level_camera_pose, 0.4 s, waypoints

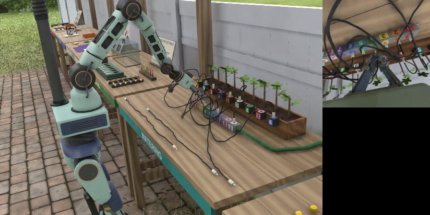R 166 622 1730, 64 72 27, -37 -2 93, 10. Base. Camera 1595, -3 36 93, 100 9 0
R541656683564572527463498593010 B500500500

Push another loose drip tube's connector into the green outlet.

R546660684565572526462500593000
